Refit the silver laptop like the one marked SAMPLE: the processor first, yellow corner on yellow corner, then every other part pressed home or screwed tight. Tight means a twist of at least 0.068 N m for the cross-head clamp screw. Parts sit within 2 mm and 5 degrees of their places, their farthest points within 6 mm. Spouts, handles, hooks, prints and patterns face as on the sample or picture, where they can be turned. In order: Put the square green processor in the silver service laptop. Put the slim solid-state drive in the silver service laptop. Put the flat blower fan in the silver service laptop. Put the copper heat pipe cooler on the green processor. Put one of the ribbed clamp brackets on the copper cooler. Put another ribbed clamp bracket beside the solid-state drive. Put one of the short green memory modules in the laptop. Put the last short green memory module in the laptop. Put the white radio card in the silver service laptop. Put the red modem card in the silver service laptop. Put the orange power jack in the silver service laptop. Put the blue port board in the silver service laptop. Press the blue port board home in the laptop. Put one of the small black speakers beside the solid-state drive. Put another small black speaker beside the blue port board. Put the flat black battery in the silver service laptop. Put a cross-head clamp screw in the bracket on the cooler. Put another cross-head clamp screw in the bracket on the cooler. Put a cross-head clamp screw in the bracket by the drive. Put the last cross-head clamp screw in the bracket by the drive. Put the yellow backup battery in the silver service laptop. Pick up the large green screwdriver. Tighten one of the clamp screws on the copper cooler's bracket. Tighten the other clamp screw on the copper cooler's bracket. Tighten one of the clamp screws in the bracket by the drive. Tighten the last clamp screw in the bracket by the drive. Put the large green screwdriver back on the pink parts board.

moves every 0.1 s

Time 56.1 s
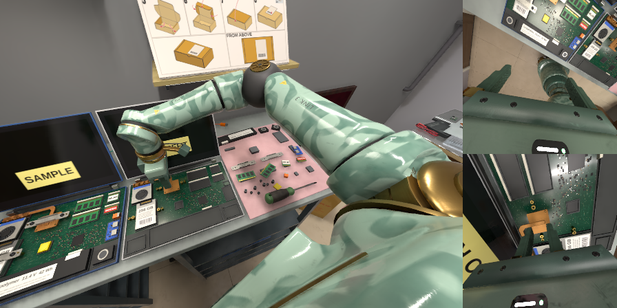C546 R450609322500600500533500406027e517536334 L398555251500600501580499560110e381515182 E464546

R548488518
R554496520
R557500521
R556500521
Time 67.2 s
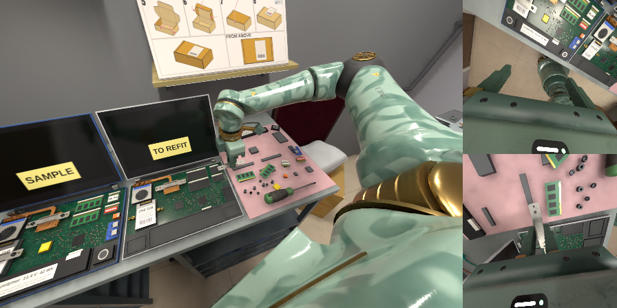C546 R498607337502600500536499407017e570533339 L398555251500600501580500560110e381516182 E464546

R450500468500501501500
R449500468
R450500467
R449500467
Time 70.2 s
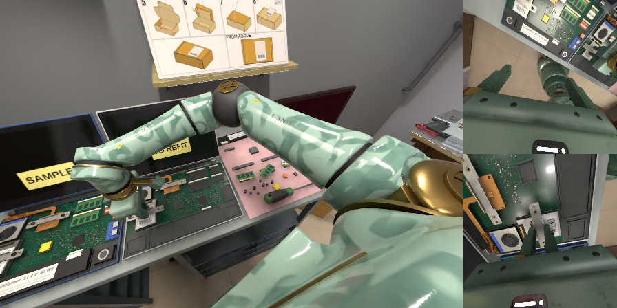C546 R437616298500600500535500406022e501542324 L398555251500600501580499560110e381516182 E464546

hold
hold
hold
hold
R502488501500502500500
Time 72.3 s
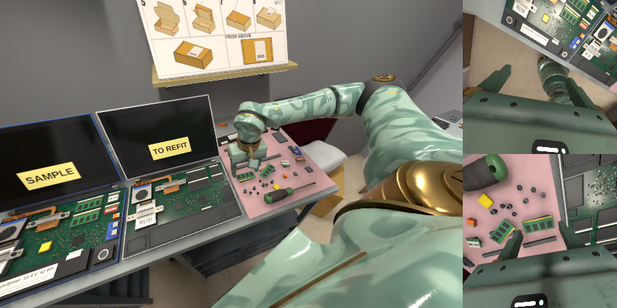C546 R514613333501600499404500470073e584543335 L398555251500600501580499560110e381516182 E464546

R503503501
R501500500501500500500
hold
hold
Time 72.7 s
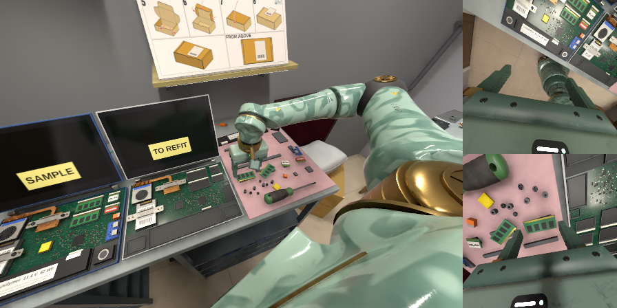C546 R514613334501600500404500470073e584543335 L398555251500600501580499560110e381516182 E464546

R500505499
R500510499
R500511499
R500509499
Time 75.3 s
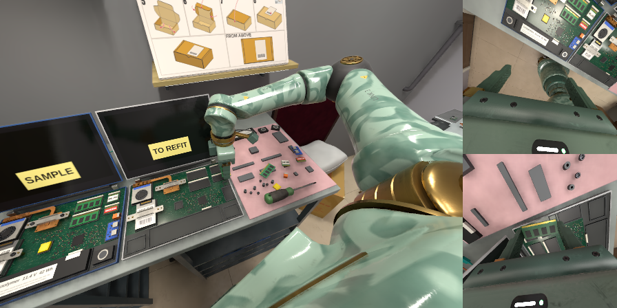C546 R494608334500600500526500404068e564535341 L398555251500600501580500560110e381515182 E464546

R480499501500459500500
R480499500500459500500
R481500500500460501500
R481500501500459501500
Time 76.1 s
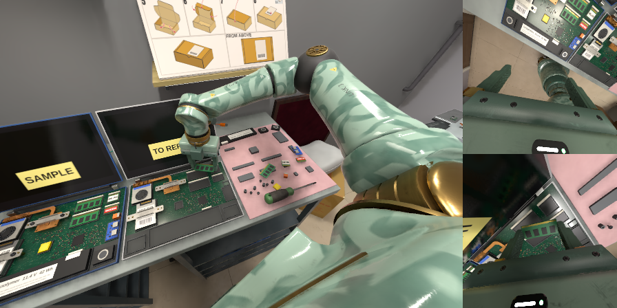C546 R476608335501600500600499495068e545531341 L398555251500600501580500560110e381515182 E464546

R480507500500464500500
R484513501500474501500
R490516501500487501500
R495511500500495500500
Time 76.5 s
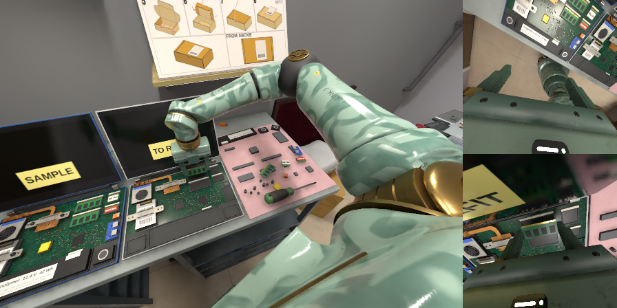C546 R469613335501600500594499533068e537533340 L398555251500600501580500560110e381515182 E464546

hold
hold
hold
R501503500500500501500
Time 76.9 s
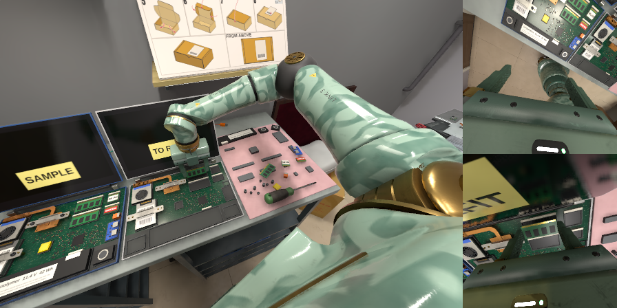C546 R469614335501600500594499534068e536534340 L398555251500600501580499560110e381515182 E464546

R501507500
R501507500
R500505500
hold
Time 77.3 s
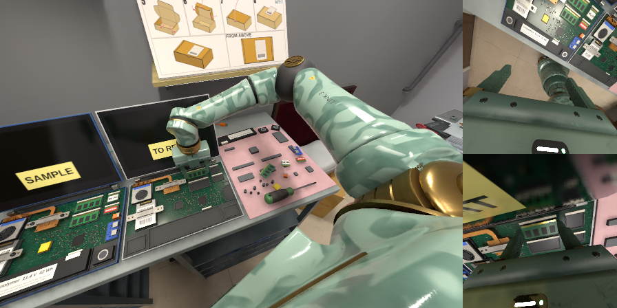C546 R469617335500600500594500534068e536535340 L398555251500600501580499560110e381515182 E464546

hold
hold
R501499499
R501499499500500500510
R501500499500500500505
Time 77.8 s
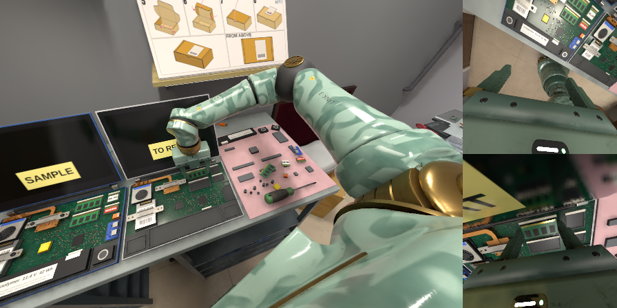C546 R469617335500600500594500534074e536535340 L398555251500600501580499560110e381515182 E464546

hold
R500500500
R500499500
R500496499
R500493499
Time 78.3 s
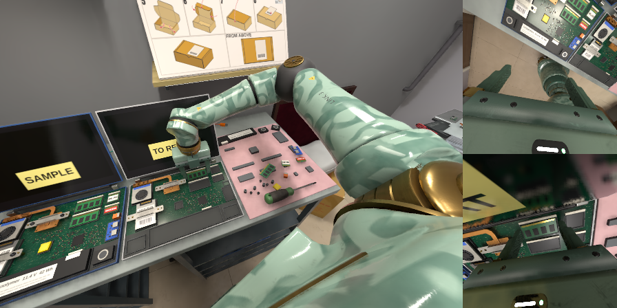C546 R469617335500600500594500534073e536535340 L398555251500600501580499560110e381515182 E464546

hold
hold
R501500500500500500460
R501499500500500500460
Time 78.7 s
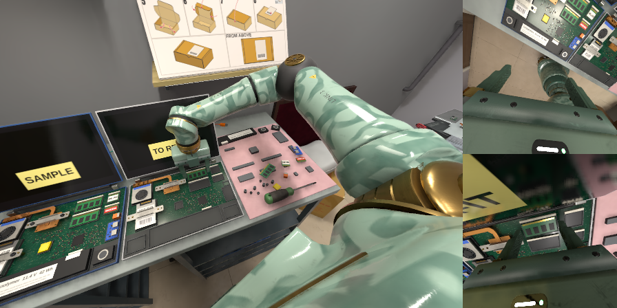C546 R469616335500600500594500534064e536534340 L398555251500600501580499560110e381515182 E464546

R500499500500499500460
hold
hold
R501501500
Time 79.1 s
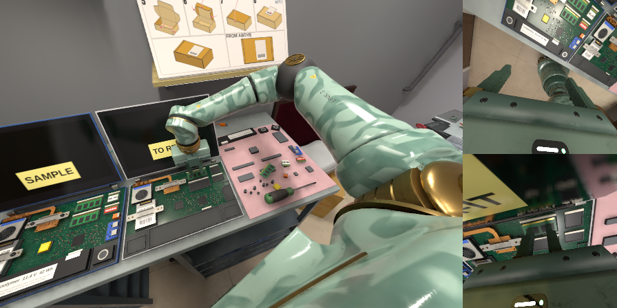C546 R469616335500600500594500535024e536534340 L398555251500600501580499560110e381515182 E464546

R500502500
R500503500
R500503499
R501505499
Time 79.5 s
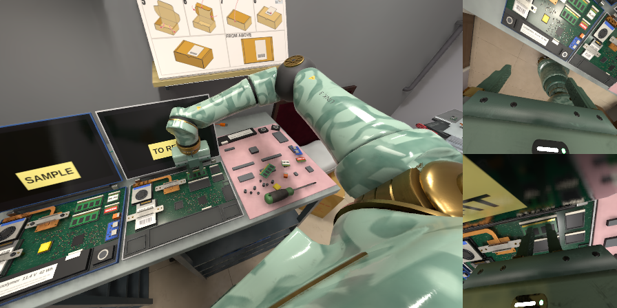C546 R469617335500600500594500535024e536535340 L398555251500600501580499560110e381515182 E464546

R501507500
R501510500
R501513500
hold
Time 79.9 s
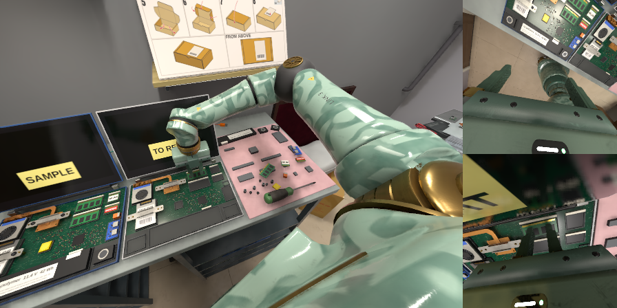C545 R469618336500600501594500535025e536536341 L398555251500600501580499560110e380516182 E464546

hold
R501512500500500500500
hold
hold
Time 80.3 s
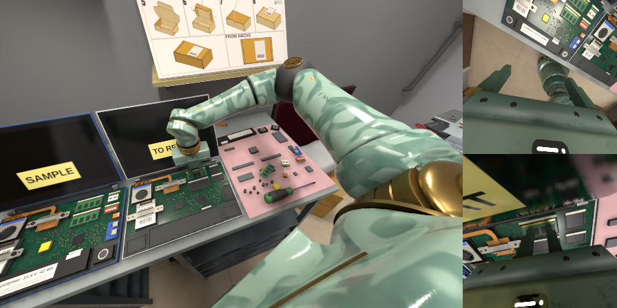C546 R469618336500600501594500534025e536536341 L398555251500600501580499560110e380516182 E464546

R501502500
R502492500499501500500
R510478500500510500500
R520470500500520500540
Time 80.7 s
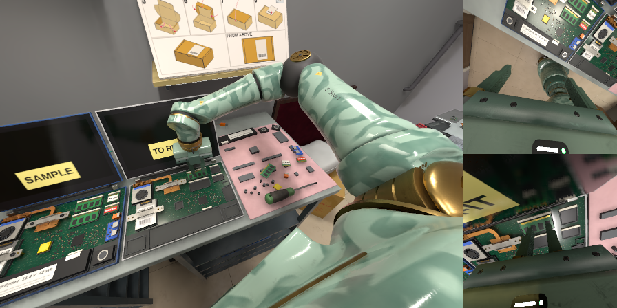C546 R472611335500600501597500524024e539533340 L398555251500600501580499560110e381515181 E464546

R528479502500530500540
R532492503500537500540
R532499502500539500518e531498500
R532499502500540500500e532501499
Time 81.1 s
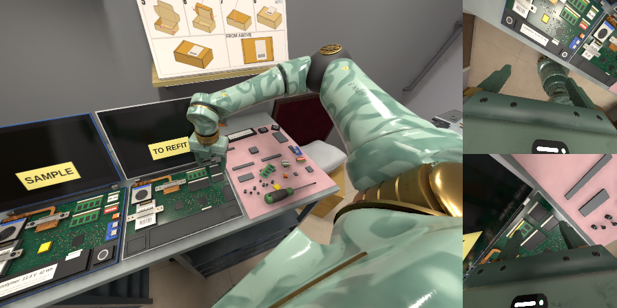C546 R485608336500600501595500470075e552531341 L398555251500600501580499560110e381516181 E464546

R532499501500540500500e532504498
R533500502500540499500
R532500502499539499500
R532500502499540500500
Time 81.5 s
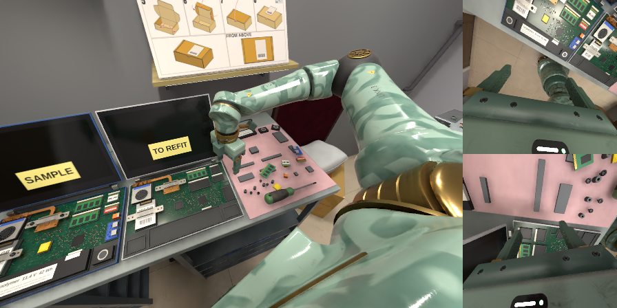C546 R500608337500600500561500421075e567532340 L398555251500600501580499560110e381515181 E464546

R533500502500540500500
R533500502500540499500
R532500502500539499500
R531500502500539500500
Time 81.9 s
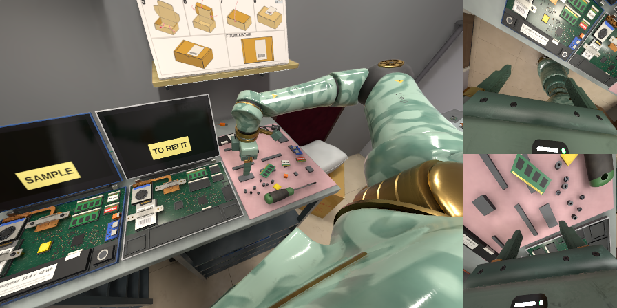C546 R514608339501600500505500400075e582536335 L398555251500600501580499560110e381515181 E464546

R531500502500539500500
R533500501500539499500
R534502502500537499500
R535504502500534500500
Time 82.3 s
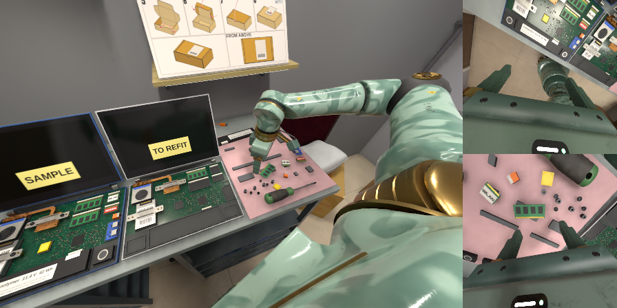C546 R528608340501600500449500414075e596539328 L398555251500600501580499560110e381515182 E464546

R527510501500523500500
R517514501500510500500
R508509501500503499500
hold
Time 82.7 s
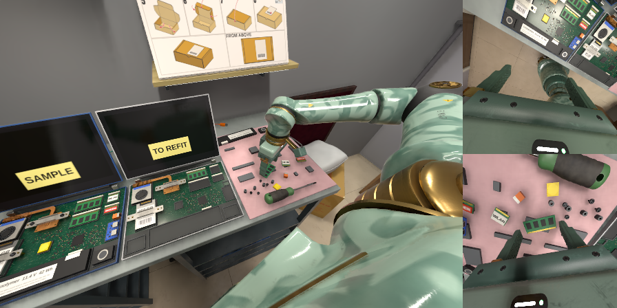C546 R535612340501600500436500423075e603541322 L398555251500600501580499560110e381515181 E464546

hold
R500505499500499501500
R500510499
R500511500
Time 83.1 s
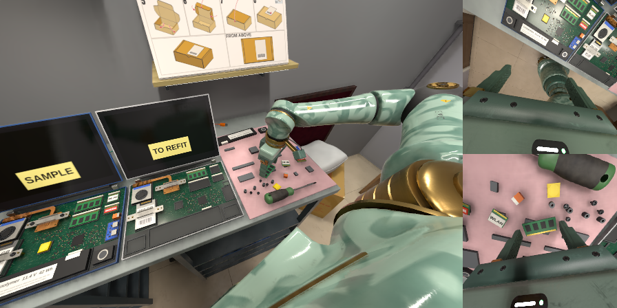C546 R535615340500600499437500423075e603542323 L398555251500600501580500560110e381515182 E464546

R500510500
hold
hold
R500500499
hold
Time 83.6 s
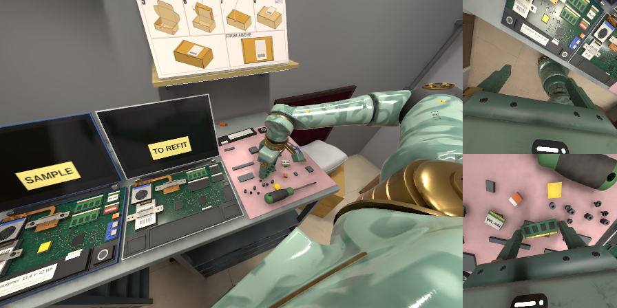C546 R535617340500600500437500422075e602542323 L398555251500600501580500560110e381515182 E464546

R500500500500500500482
hold
hold
hold
R500498499
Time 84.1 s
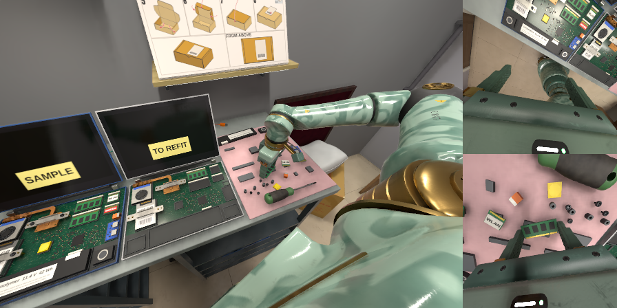C546 R535617340500600500437500422068e602542323 L398555251500600501580500560110e381515182 E464546

R501489499
R498480499500501500500
R482477496500505500500e489491510
R464480491500509500500e470487523
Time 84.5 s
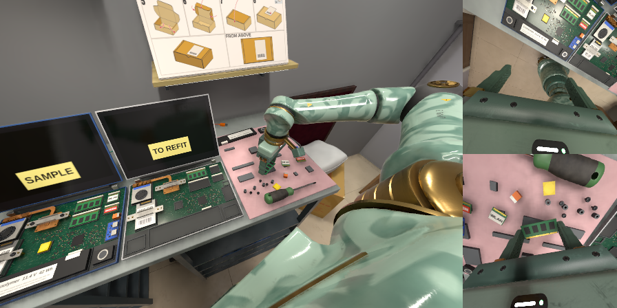C546 R532611339500600500434500425068e601541324 L398555251500600501580500560110e380515182 E464546

R450488488500512499500e455491531
R443496486500514500500e448497531
R440500485500515501500e440498528
R441500485500515501500
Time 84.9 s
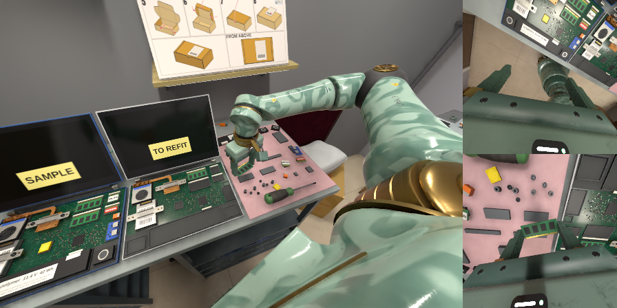C546 R508608333501600500420501440068e578538337 L398555251500600501580500560110e381515182 E464546

R441499485500516501500
R441500486500516501500
R444504486500514501500
R449509488500511501500
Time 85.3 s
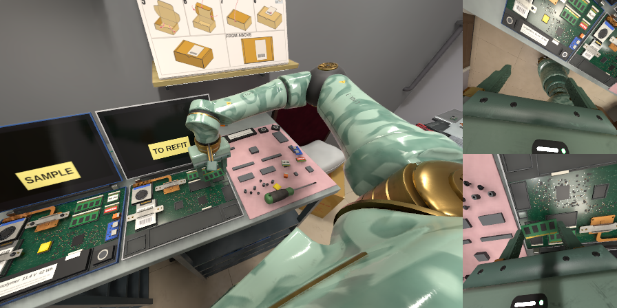C546 R483608327501600500409501460068e552539342 L398555251500600501580500560110e381515182 E464546

R466516492500507501500
R484519497500503501500
R496513500
R500504500
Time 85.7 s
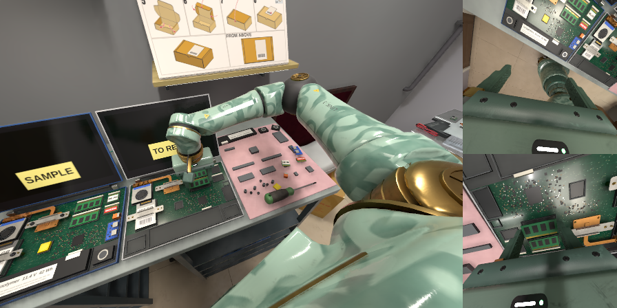C546 R473615324501600500406500466068e541544341 L398555251500600501580500560110e381515182 E464546

R500500500
hold
hold
hold
R501502500
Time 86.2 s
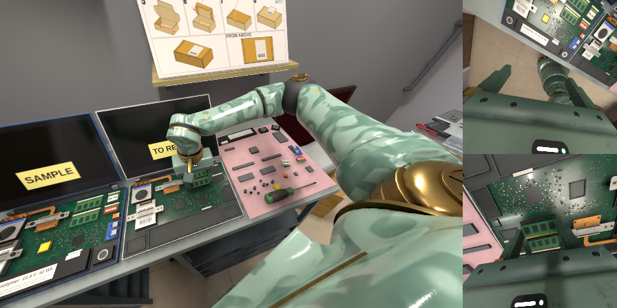C546 R473615324500600500406500466068e541544341 L398555251500600501580499560110e381515182 E464546

R501505500501500500500
R501506500
R500504499
R500502500
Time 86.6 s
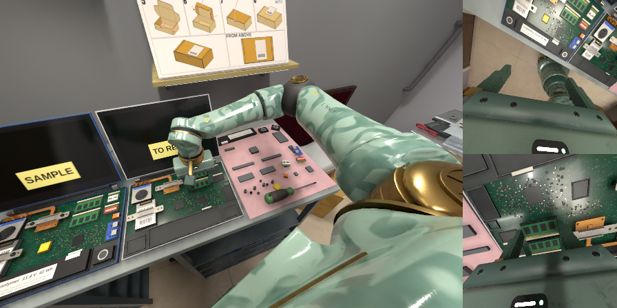C546 R473617324501600500406501465068e541546341 L398555251500600501580499560110e381515182 E464546

R500500500
hold
hold
R500499500500500500510
R500500499500500500505
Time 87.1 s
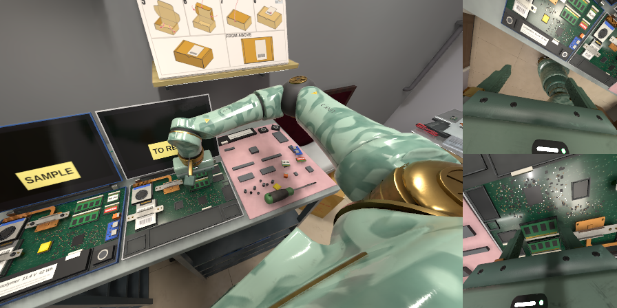C546 R473617325501600500406501466077e541546341 L398555251500600501580499560110e381515182 E464546

hold
hold
R501497500
R501494500
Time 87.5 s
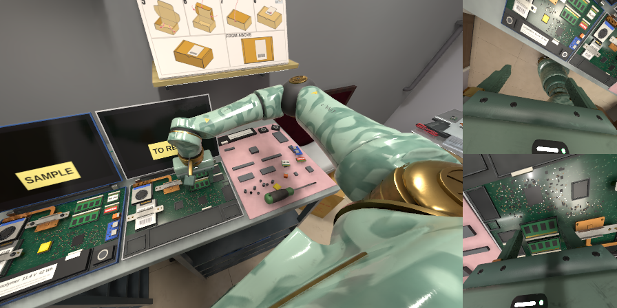C546 R473617324501600500406501466073e541546341 L398555251500600501580499560110e381515182 E464546

R501494500
hold
R500499499
R500499499500500500460
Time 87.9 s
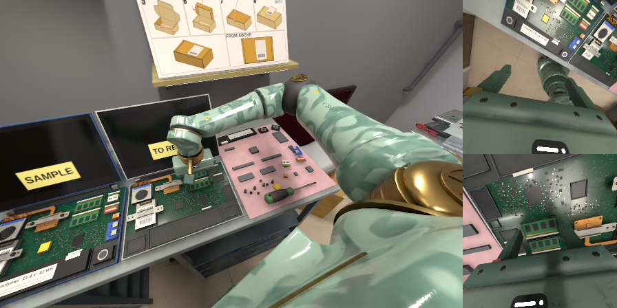C546 R473616324501600500406501466070e541545341 L398555251500600501580500560110e381515182 E464546

R500499500500500500460
R500500500500500500469
hold
hold
